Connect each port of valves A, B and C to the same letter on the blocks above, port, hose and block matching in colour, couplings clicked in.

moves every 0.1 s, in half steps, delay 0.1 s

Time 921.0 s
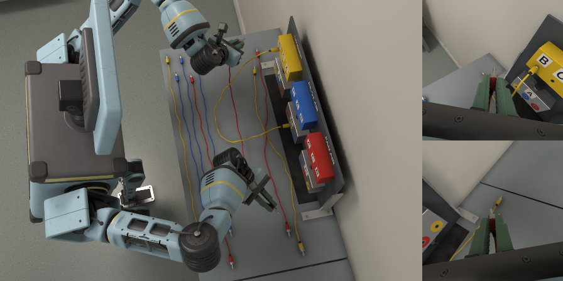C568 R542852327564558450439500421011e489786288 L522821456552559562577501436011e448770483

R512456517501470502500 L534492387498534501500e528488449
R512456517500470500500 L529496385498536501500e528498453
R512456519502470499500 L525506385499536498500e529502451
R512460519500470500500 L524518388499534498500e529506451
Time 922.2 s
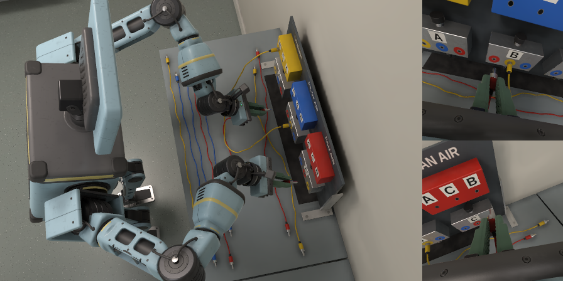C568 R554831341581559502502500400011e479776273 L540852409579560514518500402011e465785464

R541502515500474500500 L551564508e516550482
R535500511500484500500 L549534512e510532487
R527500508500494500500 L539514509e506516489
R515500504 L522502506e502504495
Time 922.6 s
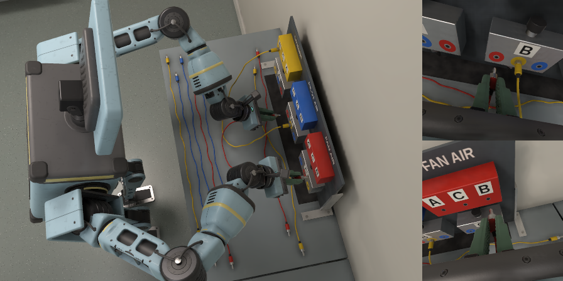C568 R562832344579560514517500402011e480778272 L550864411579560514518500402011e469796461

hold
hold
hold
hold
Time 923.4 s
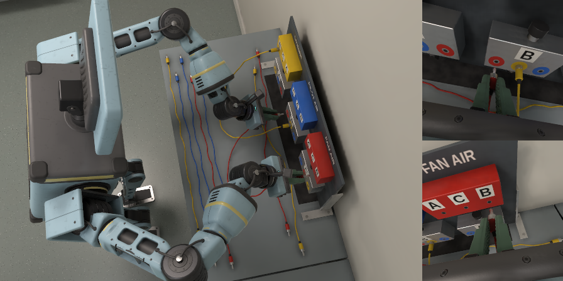C568 R563832345579560514517500402011e480779273 L552864411579560514518500402011e469796460

hold
R512500502501498502500 L509500501499498498500
R524500505500496504500 L518500501500498496500
R527500506 L524500501501498497500
R524500505 L526500504
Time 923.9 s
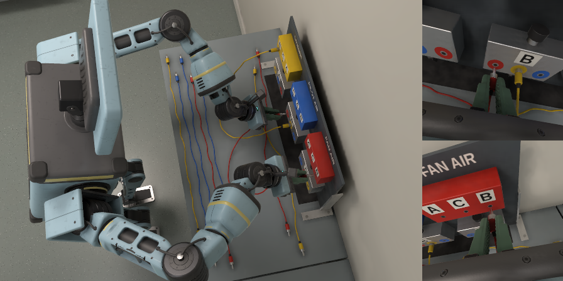C568 R566832345578561515519500402011e481779275 L554864411580558515519500402011e469797459

R527500506501500497500 L529498507499500498500
R535502507500500496500 L534500507500500496500
R544502507501500493500 L541500509501500493500
R545502509502500490500 L545500509503500492500
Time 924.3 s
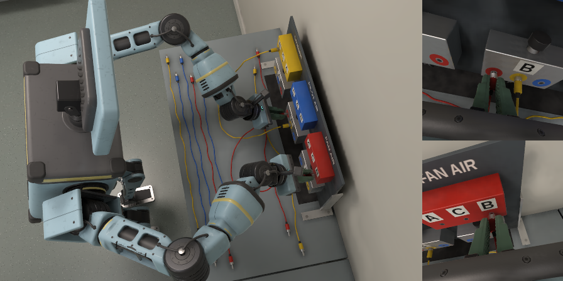C568 R569832346578561515519500402011e483780278 L558864412580558516519500402011e470799457

R547502508 L546500511
L541502509501502493500
R540502507 L539502509
R535502507 L536500508
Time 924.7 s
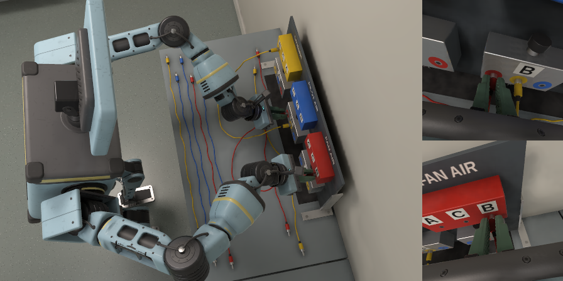C568 R570832346579560515519500402011e484780279 L559864412580558516519501402011e470800456

R519502503501498497500 L518500506498502496500
R499500498501498502500 L498500501498502501500
R495500498501500502500 L496500500498500501500
L496500500
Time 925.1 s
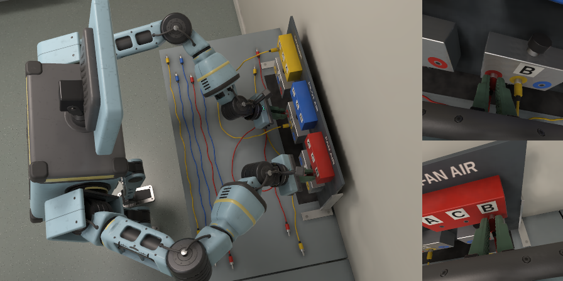C568 R571832346578561516519500402011e483780277 L559864412580558515518500402011e470799458

hold
hold
R496500500500500500510 L496500502501500502513
hold
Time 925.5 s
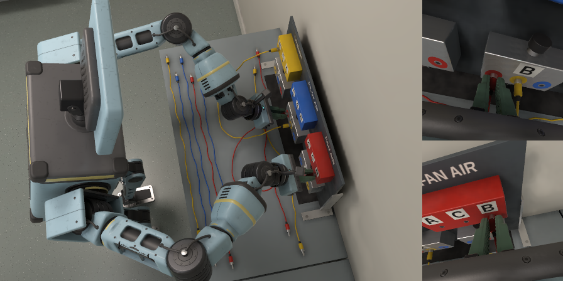C568 R571832346578561515519500402011e483780277 L559864412580558515519499402011e470799458

R496500500 L496498500
hold
R492494497 L490492498
R476482495e486482488 L469476494e493472509
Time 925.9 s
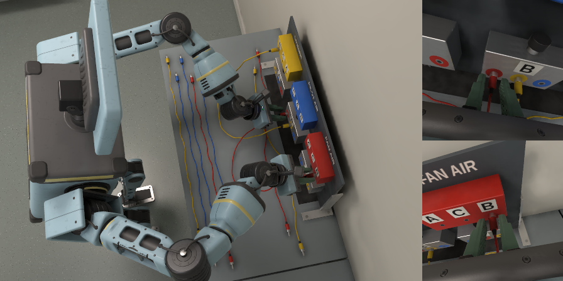C568 R570832346578561515519500402021e483780277 L558864412580559515519500402024e470799458

R459470491500506500500 L448452490e487452516
R449466487500512500500 L434432487500500500503
R447472483500520500500 L432420488500496500500
R453480481498528501500 L441410490500488500500
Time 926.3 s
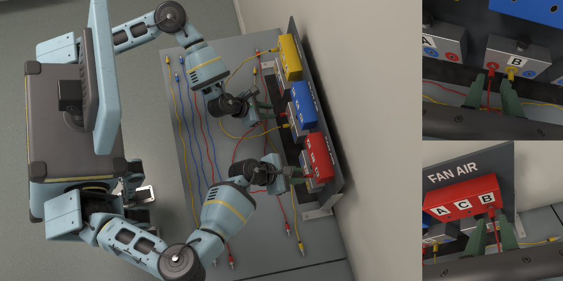C568 R561826344579561511513500401021e479775273 L546852410580558515519500402027e467790462

R455490482498530501500 L449404493500480500500
R455502480500530500500 L455400497500476500500
R463518479500532500500 L461404515501474502500e476436491
R475536478500532500500 L467414540501474502500
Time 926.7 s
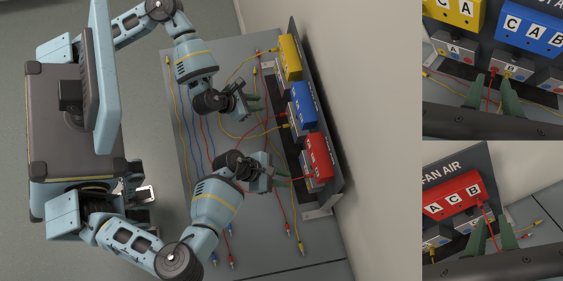C568 R551824339579560493491500400021e478772274 L535832409577558526533499405027e463777462

R486548482498530501500 L474438572500474500500
R496550485497530499500 L481466597500474500500
R502550488499532498500e525512544 L485486611500474500500
R503552488500532500500 L486496615500474500500
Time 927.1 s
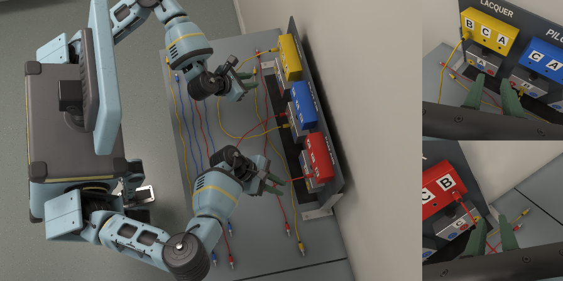C568 R548834335576560474468499405021e482774280 L530820426570558541550500414027e457769468

R505550487500530500500 L488504614502474499500
R507552486500530500500 L490510613502474499500e472508547
R508550488500530500500 L494518612500474500500e474510542
R506550489498530501500 L495524611500474500500
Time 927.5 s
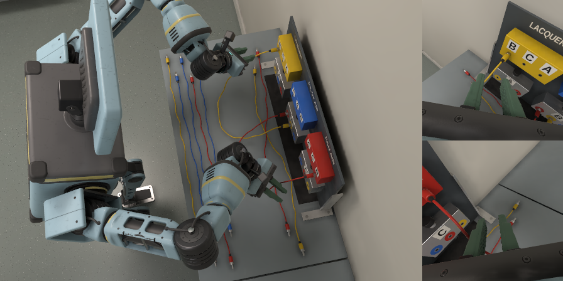C568 R549845333568559457447500415021e487779289 L528821451561558554566500425027e450770480

R509550490498530501500 L499536605500474500500
R511550491499532498500 L505550598500474500500
R513548490499532498500 L513568581502474499500
R513548490500530500500 L521584559502474499500e532544488
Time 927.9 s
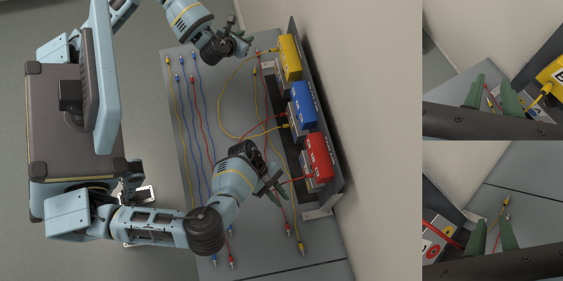C568 R551856330557558442429500430021e492787298 L528831473550558565579499439027e447776488

R515548489500530500500 L526596535500474500500
R516548491500530500500 L530600513500474500500
R515548494499530498500 L531602502500476500500
R513548494499530498500e503546549 L529604496502476499500
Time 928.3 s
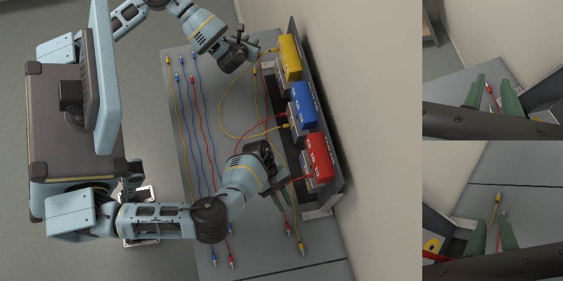C568 R555866328542558430415499448021e495798307 L534851479536558573590500456027e456787483

R508548494500530500500e500546550 L524602496502476499500
R503548497500528500500 L520598496500476500500
R498546496499526498500 L514584496500480500500
R497540497499524498500 L506566498500486500500
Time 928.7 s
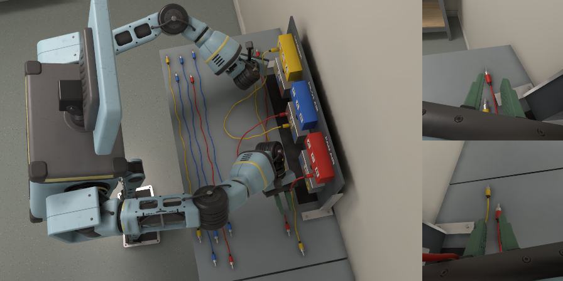C568 R556877327526558423405500468021e495809318 L539873479522557579596500473027e466804471

R496526500500516500500 L500538500500492500500
R496512502500506500500 L498516501500496500500
hold
hold
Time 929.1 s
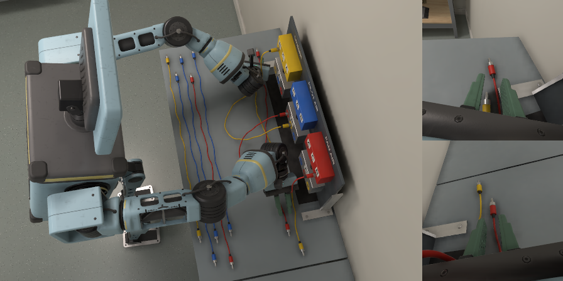C568 R555881327519557420403500478021e494816324 L539880479518557580598500478027e468813465

hold
R506504482 L504504515e500496500
R507510466500502500500 L507510532e498502505
R508516457 L508514540e494516511
R509518459 L508518540e491526515
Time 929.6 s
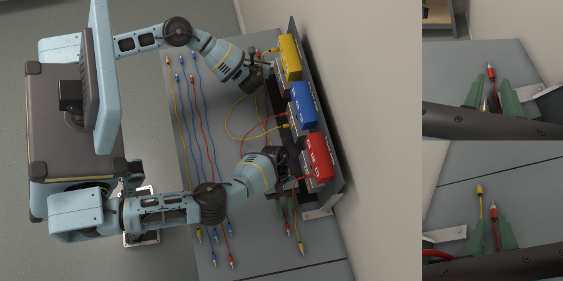C568 R556882324518557420402500478021e494816321 L540881482518557580598500478027e468813465

R507516466 L508516534e493522509
R501518478501500502496 L503516523e495516504
R496512486 L502510510500502500500
R491508493 L501508502
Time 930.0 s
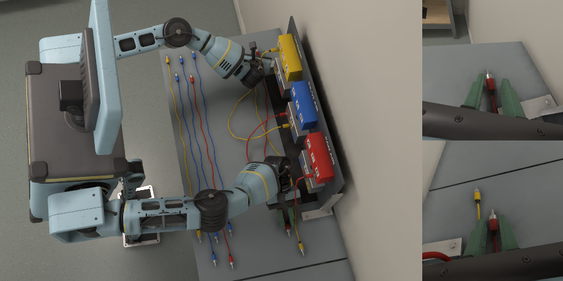C568 R557886317518558420402500478018e494818317 L542885489518557580598500478027e467818467

R491508499 L500510500
R498508501 L500510500
hold
R500502500
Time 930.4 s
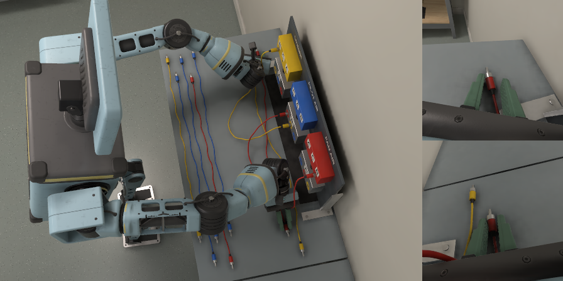C568 R556888316518558420402500478017e494819316 L542887489518557580597500478027e467819467

hold
R500500500500500500483 L500500500500500500473
hold
hold
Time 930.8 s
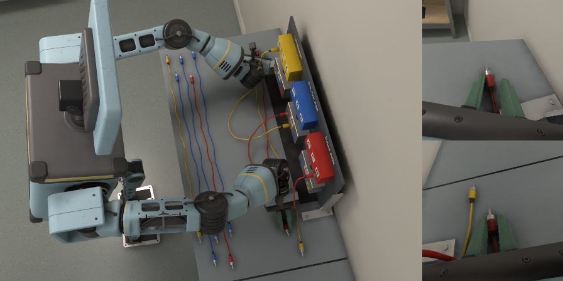C568 R556888316518558420402500478014e494819316 L542887489518557580597500478019e467819467

hold
hold
hold
L500500500
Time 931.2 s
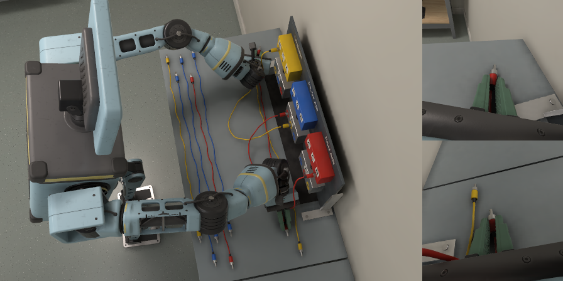C568 R556888316518558420402500478011e494819316 L542887489518557580597500478011e467819467

hold
L500500500500500500510
L500500500500500500508
hold
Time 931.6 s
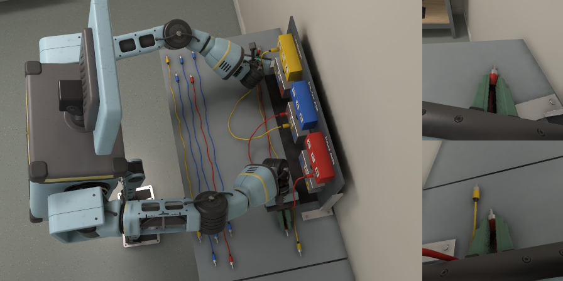C568 R556888316518558420402500478011e494819316 L542887489518557580597500478020e467819467

L502500506
L503500512500500500481
L503500512
hold
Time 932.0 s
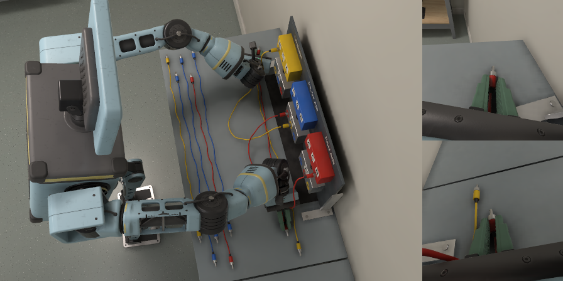C568 R556888316518558420402500478011e494819316 L542887490519557580597500478012e466819467

hold
hold
hold
hold
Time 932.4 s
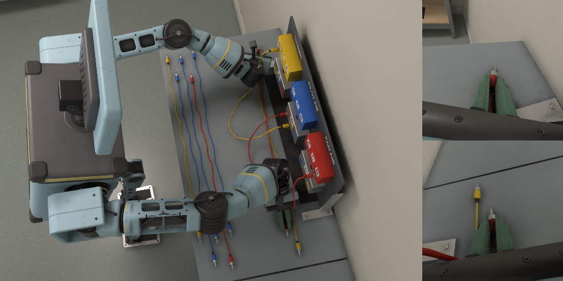C568 R556888316518558420402500478011e494819316 L542887491518557580597500478011e466819467

hold
hold
R500482500 L480494498
R499464503500496500500 L459484491500504500500
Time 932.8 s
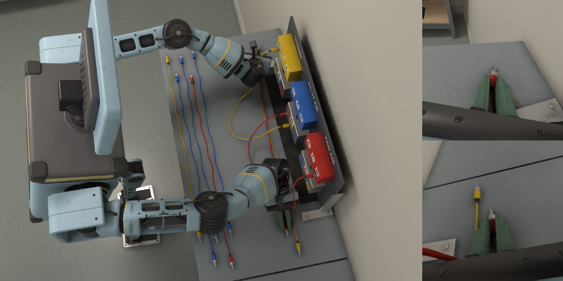C568 R556888316518558420402500478011e494819316 L542887491518557580597500478011e466819467

R499444507499486498500 L451460486500514500500
R499436509500478500500 L453438481498522501500
R501428506500472500500e499428457 L468416481498526501500e465422561
R501428506500470500500 L484400483499526503500
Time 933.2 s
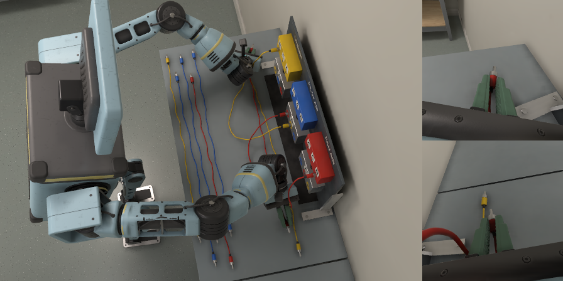C568 R556878317525558422405500469011e495809310 L533879488526557578595500468011e461809480

R499428507501470502500 L489392485501528502500
R499430507501468502500 L489392485500528500500
R499428507500468500500 L489394485500528500500e449434539
R499428507500470500500 L489394481498528501500e451436532
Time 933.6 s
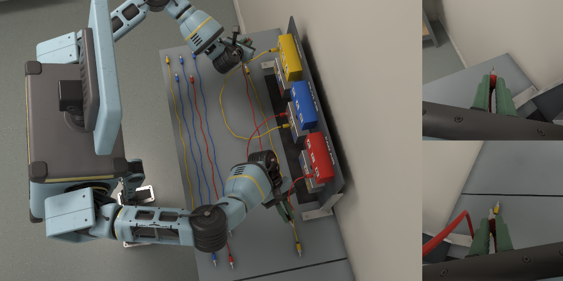C568 R556862319542558431415500448011e494795300 L530857485541558571586500450011e452793490

R499428507500470500500 L490396472498528501500
R496430511500468500500e476446460 L490400461500530500500
R496428515500468500500 L489410444500530500500
R492430517500470500500 L488422427500528500500
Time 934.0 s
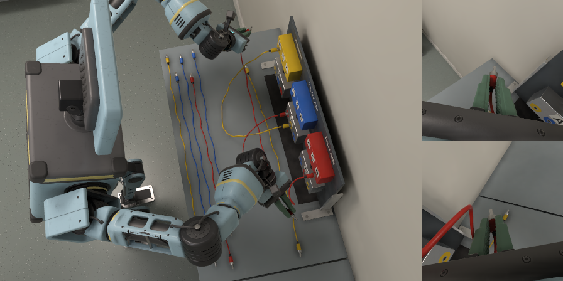C568 R555846321558558443429500429011e489783290 L527834479555558560573500432011e442781496

R488436523501470502500 L492444410500528500500
R487434530500468500500 L498458399500528500500
R480442539500468500500 L504476392499528503500e524474464
R477452547500468500500 L512490390498528501500e530480459
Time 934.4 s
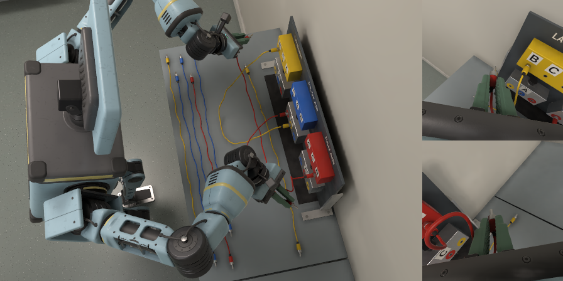C568 R553832326569559458448500415011e483775283 L525821460566558547557500418011e441774494

R477464558501468502500e487476499 L516510391500528500500e536494458
R484476568501470502500e493480509 L519530398500530500500e540508461
R490490574500470500500e503490518 L525558426500530500500e534526477
R496502578500468500500e509500522 L527586456498528501500e527544497
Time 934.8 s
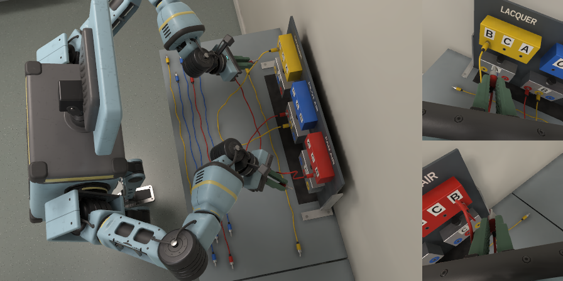C568 R548823338577559475469500405011e480770282 L528822437574559532539501408011e448772484

R503512579500468500500e512506523 L527602482498526501500e522558510
R509520577500468500500 L524606496498524501500e515562515
R514524572500468500500e511514510 L523608503500514500500e517564508
R520524567500468500500 L524604505499506498500e521562498
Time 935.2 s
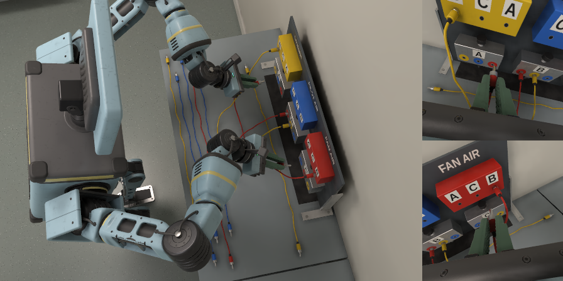C568 R549826355580559494493499400011e483771287 L534843431579560516520500402011e454784485

R533522551502472499500 L535586507
R543528534503474501500 L544570512
R542522517501482502500 L545542509
R535504507 L540512507
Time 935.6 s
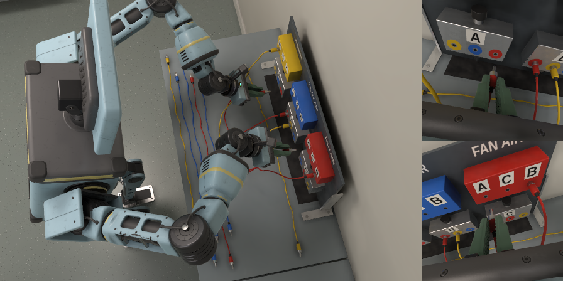C568 R555831366579560511514500401011e486775290 L541862432579559514517500401011e458796482

R519500503 L522500506
hold
L500500500
hold
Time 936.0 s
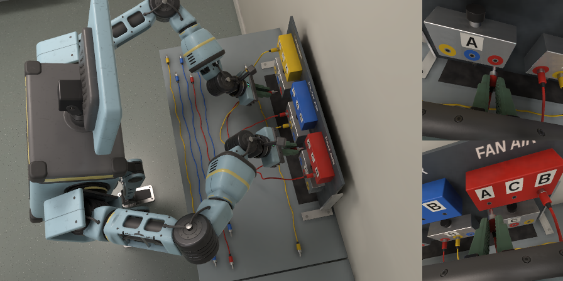C568 R560832367579560514518500402011e487777291 L547864433579559514517500401011e460797480

hold
hold
R500498500
hold
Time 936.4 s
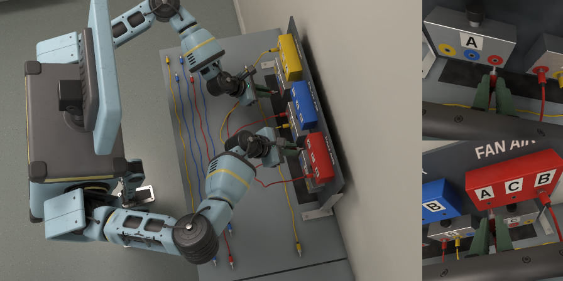C568 R560832367579560514517500402011e487777291 L547864433579559514517500401011e460797480

hold
hold
R508500503500496500500 L508500503500498500500
R516500506 L517500504
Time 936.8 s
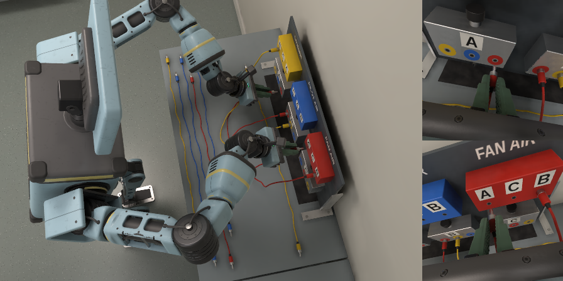C568 R560832367579560514518500402011e487777291 L547864433579559514517500401011e460797480

R520500507 L521502504500498500500
R522500506500498500500 L524500505
R528500505 L528500505501500497500
R534502507500500496500 L534500507502500495500
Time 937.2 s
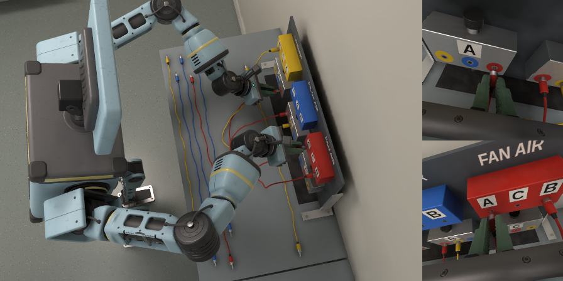C568 R564832368578560516520500402011e488778293 L551864434579559515518500402011e461798478

R543502508501500493500 L541502509501500493500
R545502509503500492500 L543502510501500491500
R547504508503498492500 L541502509
R547504508 L538502508
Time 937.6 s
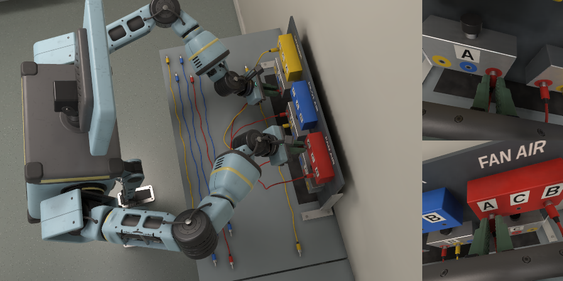C568 R566832369579560515519500402011e488779295 L553864434580558515519500402011e462800476

L539502509
R536502508 L536502508
R517502504501500497500 L518500506501500497500
R498500501501500502500 L498500501500500500500
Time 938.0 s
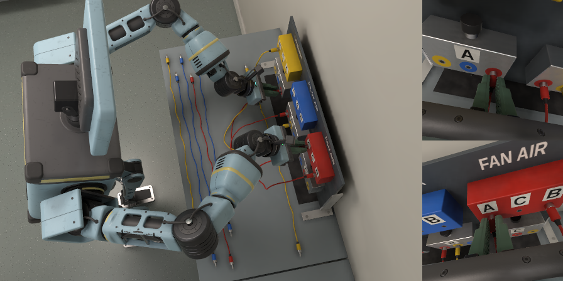C568 R566832369579559516520500402011e489780295 L553864434580558515519500402011e462800476

R496500500 L496500500498500501500
R496502500 L496500500
L498500501500500500500
hold
